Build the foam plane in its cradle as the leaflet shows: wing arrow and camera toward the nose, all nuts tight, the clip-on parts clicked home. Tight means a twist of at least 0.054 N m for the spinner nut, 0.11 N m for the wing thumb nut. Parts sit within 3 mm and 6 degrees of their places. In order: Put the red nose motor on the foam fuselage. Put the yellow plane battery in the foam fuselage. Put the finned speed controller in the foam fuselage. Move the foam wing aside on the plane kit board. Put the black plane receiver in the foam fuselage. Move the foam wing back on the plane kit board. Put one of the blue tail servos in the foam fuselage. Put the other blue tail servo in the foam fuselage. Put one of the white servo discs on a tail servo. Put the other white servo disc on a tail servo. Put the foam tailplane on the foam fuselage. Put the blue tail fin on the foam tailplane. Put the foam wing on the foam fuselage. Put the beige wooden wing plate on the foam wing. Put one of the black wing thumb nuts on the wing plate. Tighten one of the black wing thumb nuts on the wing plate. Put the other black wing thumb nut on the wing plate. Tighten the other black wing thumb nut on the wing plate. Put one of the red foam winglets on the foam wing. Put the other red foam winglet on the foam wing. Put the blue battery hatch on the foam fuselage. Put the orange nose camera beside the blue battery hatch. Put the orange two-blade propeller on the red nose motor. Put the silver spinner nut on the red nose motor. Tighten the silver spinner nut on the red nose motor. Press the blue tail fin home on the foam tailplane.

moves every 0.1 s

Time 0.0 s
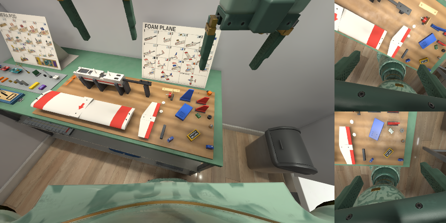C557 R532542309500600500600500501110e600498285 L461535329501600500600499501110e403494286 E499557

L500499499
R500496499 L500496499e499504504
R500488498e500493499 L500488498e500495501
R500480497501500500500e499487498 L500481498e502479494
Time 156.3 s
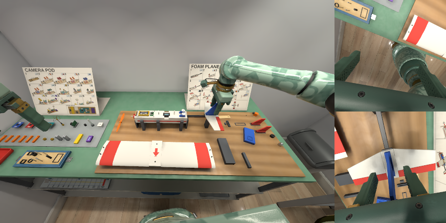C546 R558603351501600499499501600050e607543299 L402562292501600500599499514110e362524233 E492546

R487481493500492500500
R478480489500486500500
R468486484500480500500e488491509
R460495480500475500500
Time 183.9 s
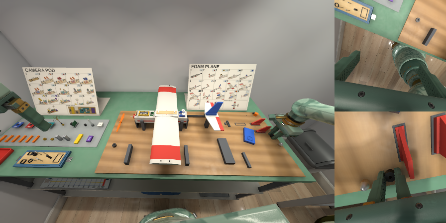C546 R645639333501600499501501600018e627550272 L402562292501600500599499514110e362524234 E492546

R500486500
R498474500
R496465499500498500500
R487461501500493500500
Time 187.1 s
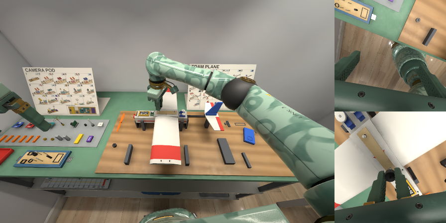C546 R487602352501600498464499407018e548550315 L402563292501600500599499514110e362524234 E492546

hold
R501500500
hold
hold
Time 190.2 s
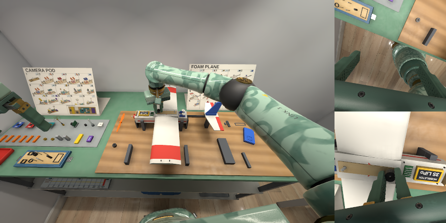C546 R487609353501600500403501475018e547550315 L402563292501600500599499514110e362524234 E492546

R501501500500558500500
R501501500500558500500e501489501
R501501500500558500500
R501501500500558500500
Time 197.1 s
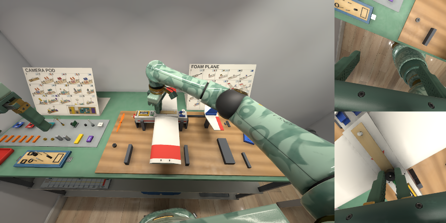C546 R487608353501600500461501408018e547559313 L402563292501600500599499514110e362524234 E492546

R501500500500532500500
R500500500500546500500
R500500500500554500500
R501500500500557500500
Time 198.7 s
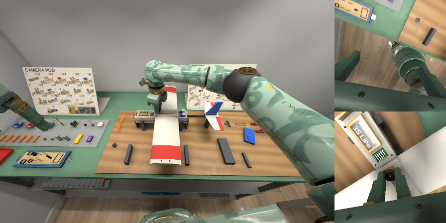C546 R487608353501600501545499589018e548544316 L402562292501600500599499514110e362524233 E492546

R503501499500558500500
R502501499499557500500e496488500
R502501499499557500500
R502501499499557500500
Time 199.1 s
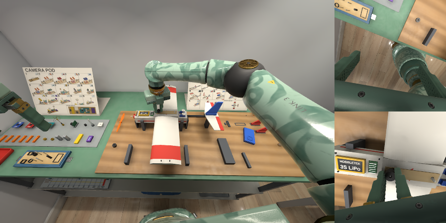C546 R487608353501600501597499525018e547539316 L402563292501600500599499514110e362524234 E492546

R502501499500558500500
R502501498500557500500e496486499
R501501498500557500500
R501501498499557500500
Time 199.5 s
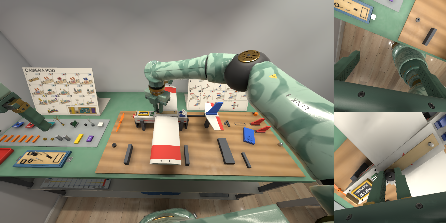C546 R487608353501600501583500445018e545533315 L402563292501600500599499514110e362524234 E492546

R501501499499551500500
R501501499500540500500
R501501499500526500500
R501501499500512500500
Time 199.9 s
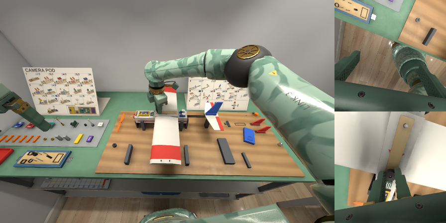C546 R487608353501600500545500411018e543530314 L402563292501600500599499514110e362524234 E492546

hold
hold
R501501499500499500510
R501501499500499500509
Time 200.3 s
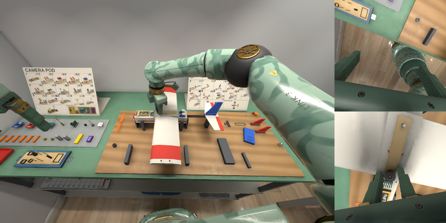C546 R487608353501600500544500410028e543530314 L402563292501600500599499514110e362524234 E492546

R500500499500497500500
R500500499500488500500
R500500500500475500500
R500499500500460500500e502505501
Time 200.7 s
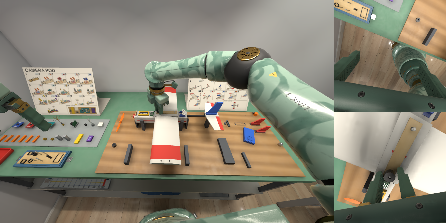C546 R487609353501600500566500425027e544532315 L402563292501600500599499514110e362524234 E492546

R500499500500449500500
R499499499500444500500
R500500499500442500500
R501500500500442500500
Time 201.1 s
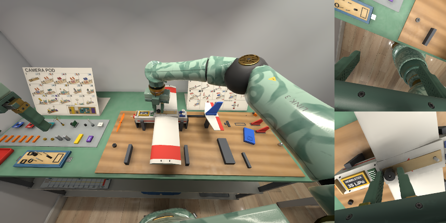C546 R487608353501600500600499497027e546536315 L402563292501600500599499514110e362524234 E492546

R501500500500443500500
R500499500500443500500
R500499500501442500500e501509501
R500500499501442500500
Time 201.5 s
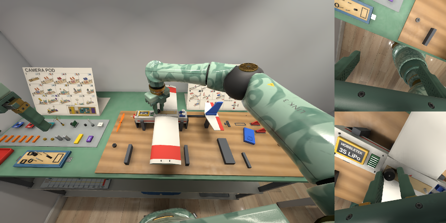C546 R487608353501600500568499573027e547541316 L402562292501600500599499514110e362524233 E492546

R500500499501443500500
R500500500500443499500
R500499500500443499500
R500499500500442500500
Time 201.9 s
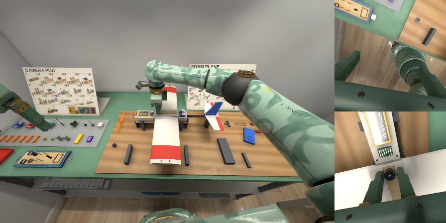C546 R487608353501600500491500600027e547546315 L402562292501600500599499514110e362524233 E492546

R501500499500442500500
R501500500501443500500e501507499
R500499500501443500500
R500499500500443500500
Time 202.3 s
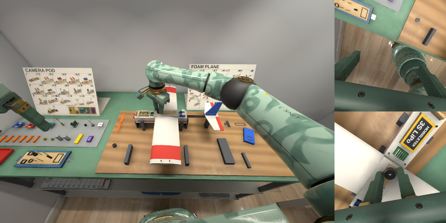C546 R487608353501600500420501559027e548550315 L402563292501600500599499514110e362524234 E492546

R500500499500442500500
R500500500501442500500
R500500499501443500500
R500499499500442500500
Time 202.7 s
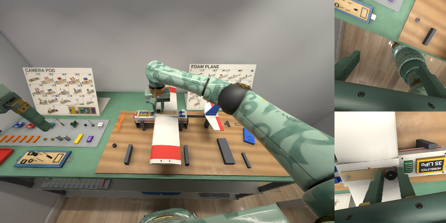C546 R487608353501600500402501479027e547554314 L402563292501600500599499514110e362524234 E492546

R500499499500442500500
R500499500501443500500
R500500500501445500500
R500499500500454500500e499503500
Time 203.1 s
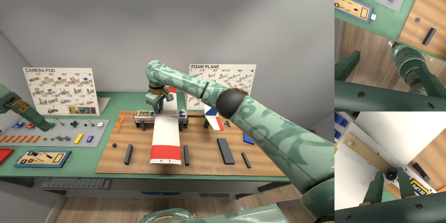C546 R487608353501600500448501414027e547558313 L402563292501600500599499514110e362524234 E492546

R500500499500466500500
R500499500500482500500
hold
hold
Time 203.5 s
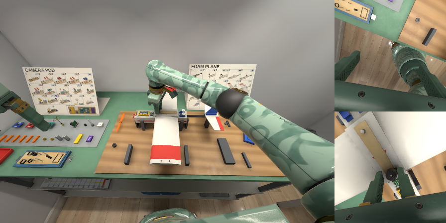C546 R487608353501600500469500405027e546558313 L402562292501600500599499514110e362524233 E492546

hold
R501500499500500500487
hold
R501500500
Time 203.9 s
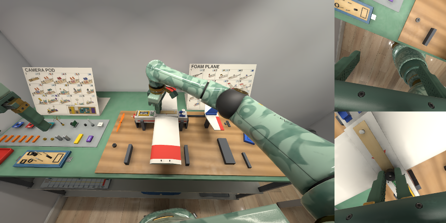C546 R487608353501600500469500405018e547558313 L402562292501600500599499514110e362524233 E492546

hold
R501500500500506500494
R501500500500518500500
R501500500500532500500
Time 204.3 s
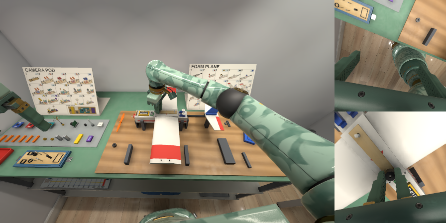C546 R487608353501600500453501412018e547558314 L402562292501600500599499514110e362524234 E492546

R501500500500546500500
R501500500500555500500
R501500500500557500500
R501500500500558500500
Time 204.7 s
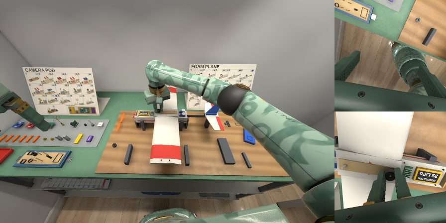C546 R487608353501600500404501471018e547555314 L402562292501600500599499514110e362524234 E492546

R501500500500558500500
R501500500500558500500
R501500500500558501500
R501500500500558501500e502488502
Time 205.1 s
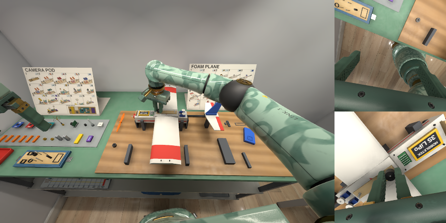C546 R487608353501600500415501552018e548552315 L402562292501600500599499514110e362524234 E492546

R502500500500558500500
R502500500500558500500
R502500500500558500500
R502501500500558500500
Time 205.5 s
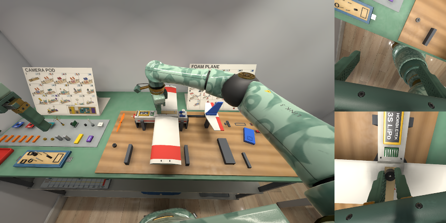C546 R487608353501600501473500596018e548547315 L402563292501600500599499514110e362524234 E492546

R502501500500557500500
R502501499499557500500
R502501499499558500500e499487500
R502501499500558500500
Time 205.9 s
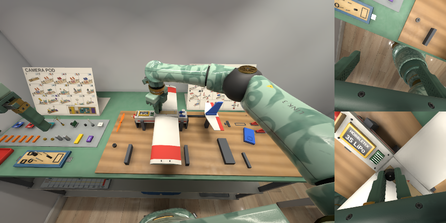C546 R487608353501600500562499578018e547543316 L402563292501600500599499514110e362524234 E492546

R502501499500558500500
R502501499499558500500
R502501499499557500500
R502501499500557500500
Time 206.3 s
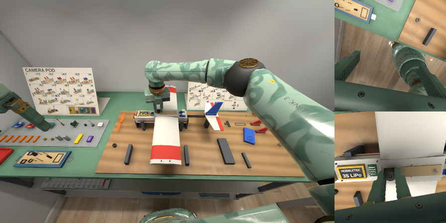C546 R487608353501600500600499505018e546538315 L402563292501600500599499514110e362524234 E492546

R501501499500557500500e495487499
R501501499500558500500
R501501499500558500500
R501502499500551500500
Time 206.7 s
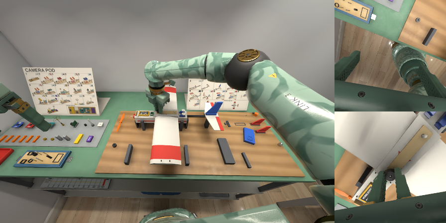C546 R487608353501600501571500429018e545533315 L402563292501600500599499514110e362524234 E492546

R501502499500540500500
R501502499500526500500
R501502499500512500500
hold
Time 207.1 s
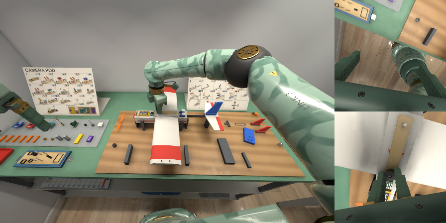C546 R487608353501600501544500410018e543531314 L402563292501600500599499514110e362524234 E492546

hold
R501502499500499500510
R501502499500499500509
hold
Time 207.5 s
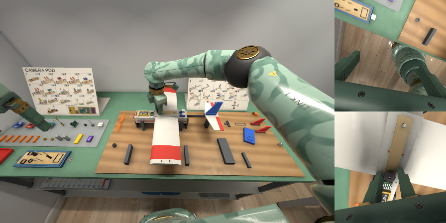C546 R487609353501600500545500411027e543531314 L402562292501600500599499514110e362524233 E492546

R500499500
R500499500500498500500
R500499499500488500500
R500499499500475500500e501503501
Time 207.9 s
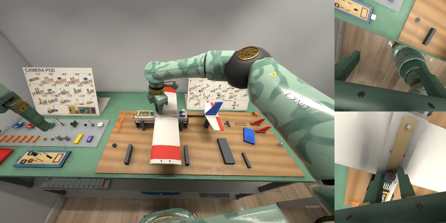C546 R487609353501600501551500414027e544531315 L402562292501600500599499514110e362524234 E492546

R500499499500460500500
R500500500500449500500
R500500500500444500500
R500500500500443500500
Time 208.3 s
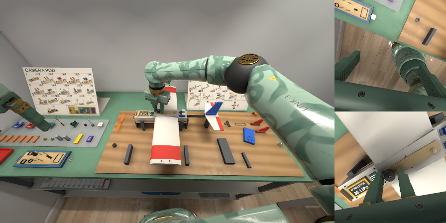C546 R487608353501600500597499476027e546535315 L402563292501600500599499514110e362524233 E492546

R500499500500442500500e503509501
R500499500500442500500
R500499499500442500500
R500500499500443500500
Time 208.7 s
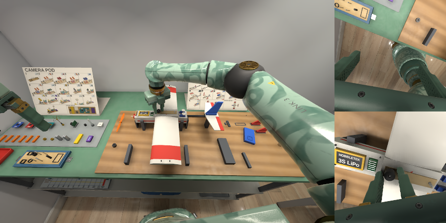C546 R487608353501600500588499548027e547540316 L402562292501600500599499514110e362524233 E492546

R500500499501443500500
R501499500501443500500
R501499500500442499500
R500500500500442499500e500508498
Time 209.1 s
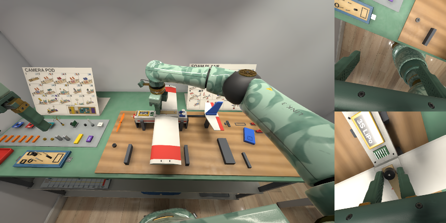C546 R487608353501600500512500599027e548545316 L402562292501600500599499514110e362524233 E492546

R499500500500443500500
R500500499500443500500
R501500499501442500500
R500499500501442500500
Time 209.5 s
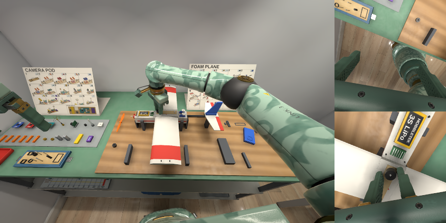C546 R487608353501600500433500575027e548549315 L402563292501600500599499514110e362524234 E492546

R500499500500442500500
R500500499500442500500
R500500500501443500500e500506499
R500499500501443500500
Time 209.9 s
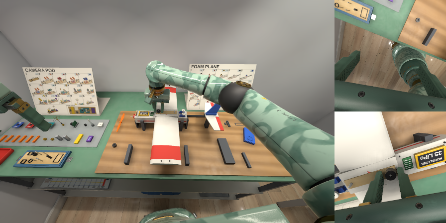C546 R487608353501600500400501499027e548553315 L402563292501600500599499514110e362524233 E492546

R500499500500442500500
R501500499500442500500
R501500500500443500500
R500500500501445500500
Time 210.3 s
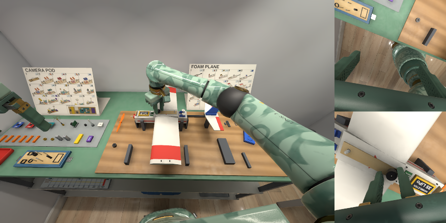C546 R487609353501600500434501425027e547557314 L402563292501600500599499514110e362524234 E492546

R500499499501454500500
R500499499500466500500
R500499500500482500500
hold
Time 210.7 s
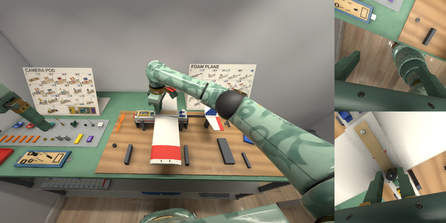C546 R487608353501600500470501405027e546559313 L402563292501600500599499514110e362524233 E492546

hold
R500500499500500500487
hold
hold
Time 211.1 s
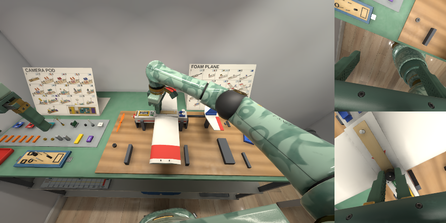C546 R487608353501600500470501405018e546559313 L402563292501600500599499514110e362524234 E492546

hold
R501500500500502500494
R501500500500512500500
R501500500500525500500
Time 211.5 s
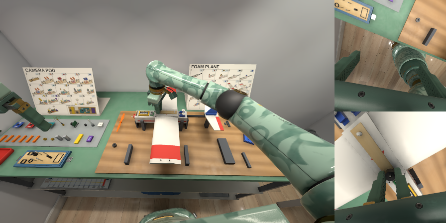C546 R487608353501600501459501409018e547559313 L402563292501600500599499514110e362524234 E492546

R501500500500540500500
R500500500500551500500
R501500500500557500500
R501500500500558500500e503489503
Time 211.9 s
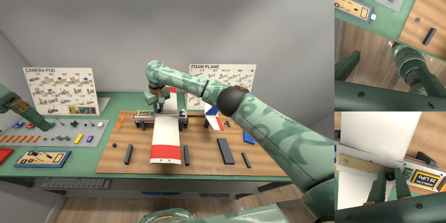C546 R487608353501600500408501461018e547556314 L402563292501600500599499514110e362524234 E492546

R501500500500558500500
R501500500500558501500
R501500500500558501500
R501500500500558500500
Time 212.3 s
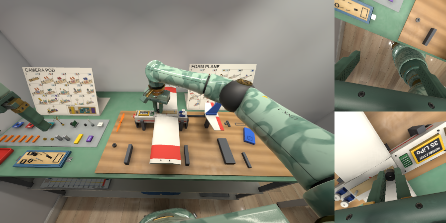C546 R487608353501600500410501543018e548552315 L402562292501600500599499514110e362524233 E492546

R502500500500557500500
R502500500500557500500
R502500500499558500500
R502500500499558500500e499487501
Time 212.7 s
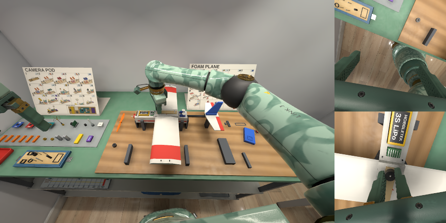C546 R487608353501600500462500592018e548548315 L402562292501600500599499514110e362524233 E492546

R502500500500558500500
R502501499500558500500
R502501499500558500500
R502501499499557500500
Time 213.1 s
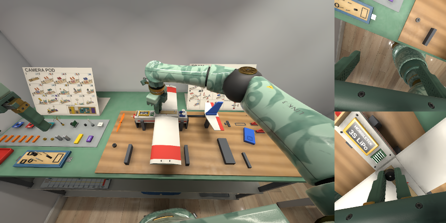C546 R487608353501600501554499584018e548543316 L402562292501600500599499514110e362524233 E492546

R502501499499558500500
R502501499499558500500
R502501499499558500500e497486499
R502501499500557500500
